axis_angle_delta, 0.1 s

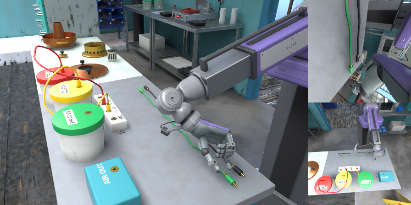R 584 66 53, 25 80 -54, -96 15 -22, 12, tips 15 26 122, 15 69 123, 7 36 87, -9 32 79, -18 32 70. Base. Camera 1045 359 521, -54 -70 -47, -80 61 0

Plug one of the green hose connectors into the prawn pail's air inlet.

position: -1.0 0.7 -0.9; rotation: -0.35 0.89 -0.30 10.2; gripper: 1.2; thumb: 0.0 0.0 0.0; index: 0.0 0.0 0.0; middle: 0.0 0.0 0.0; ring: 0.0 -0.1 0.0; little: 0.0 0.0 0.1
